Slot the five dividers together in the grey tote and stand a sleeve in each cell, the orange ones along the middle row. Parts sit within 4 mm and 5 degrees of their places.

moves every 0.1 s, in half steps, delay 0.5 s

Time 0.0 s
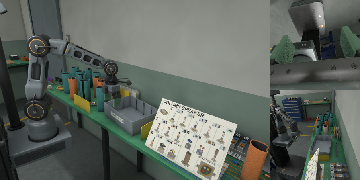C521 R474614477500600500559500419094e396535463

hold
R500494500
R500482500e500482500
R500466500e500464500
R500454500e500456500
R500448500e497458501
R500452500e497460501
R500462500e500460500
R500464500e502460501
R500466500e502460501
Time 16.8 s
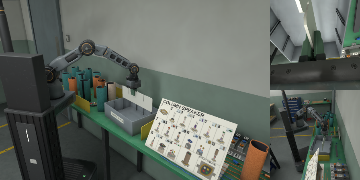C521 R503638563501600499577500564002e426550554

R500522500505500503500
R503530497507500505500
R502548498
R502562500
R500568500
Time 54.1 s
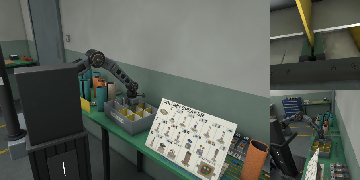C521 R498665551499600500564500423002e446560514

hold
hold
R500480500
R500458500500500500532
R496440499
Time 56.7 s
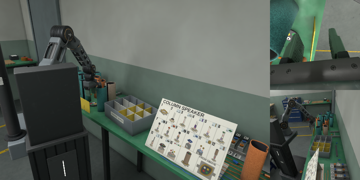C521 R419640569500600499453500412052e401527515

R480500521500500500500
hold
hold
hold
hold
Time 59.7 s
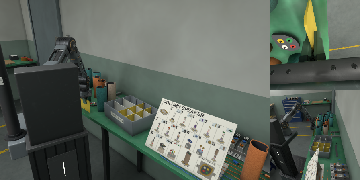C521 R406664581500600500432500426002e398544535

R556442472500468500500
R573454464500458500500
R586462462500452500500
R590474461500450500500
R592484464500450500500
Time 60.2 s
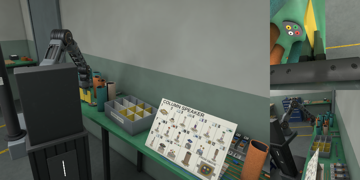C521 R410643579499600500439499421002e397532523

R592492473498450501500
R595498482500450500500
R594502491499450498500
R592504498499452498500
R593506508500452500500
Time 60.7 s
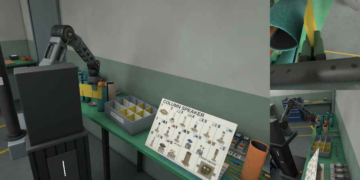C521 R431632569499600500476500403002e404526512

R597508519500450500500
R602508530502448499500
R609508539502448499500
R616508541499462498500
R615510537499476498500
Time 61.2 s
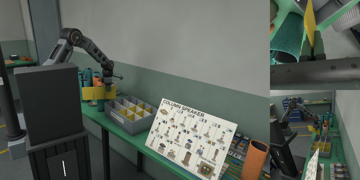C521 R457632566499600499523500403002e415530512

R588510526
R558508517
R528502510
hold
hold
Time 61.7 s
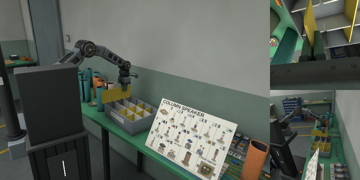C521 R487635576499600499561500421002e431547520

hold
hold
hold
R500510500497498505500
R501520502494498508500
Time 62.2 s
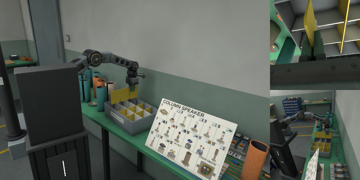C521 R498636579499600500563500423002e439561523

R501522502496500506500
R500516500
R503514501
R506516504
R503516503
R503516503501500497500
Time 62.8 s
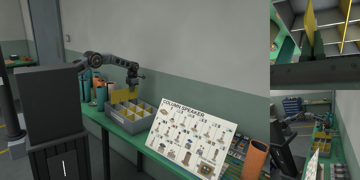C521 R498638579496600497564500423002e441565524

R503518501506500494500
R500526500508500491500
R500544500506500492500
R501560502
R501568504
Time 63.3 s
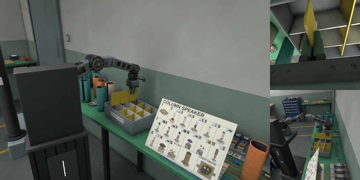C521 R498642579495600496564500423002e442569525

R503566503
R503552503
R503538503
R503524503
R503514503500500500518
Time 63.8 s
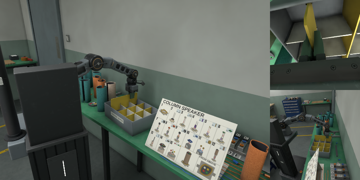C521 R498653579499600500564500423002e442569525

R503506503
hold
hold
hold
hold
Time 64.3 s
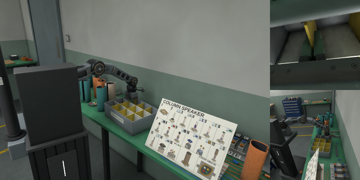C521 R497666578500600500564500423002e443577527

hold
hold
hold
E498500
E482500
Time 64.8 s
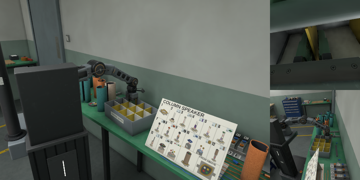C521 R498666579500600500564500423020e443578527

E454500
E420500
E392500
E378500
E380500
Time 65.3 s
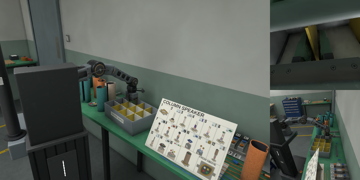C521 R498666579500600500564500423020e443578527

E398500
E430500
hold
hold
hold
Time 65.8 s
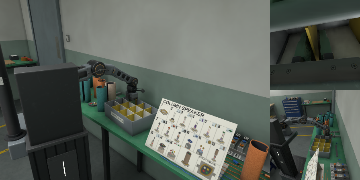C521 R498666579500600500564500423020e443578527

hold
hold
hold
R500496500
R500478500
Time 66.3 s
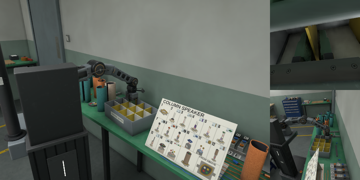C521 R498666579500600500564500423020e443578527

R498454499500500500514
R496430500
R490418502
R475418510500504500500
R458424517500506500500
R439432524500510500500
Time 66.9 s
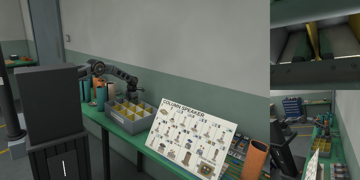C521 R498663579500600500564500423020e443576527

R426442528499514502500
R409448536499520502500
R395452542500526500500
R387458545500528500500
R382464545500528500500
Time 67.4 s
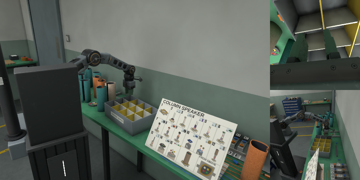C521 R491642582500600500561500421034e438561525

R382470545499526502500
R381474546499526502500
R379478547500528500500
R379480547500528500500
R379482547500528500500
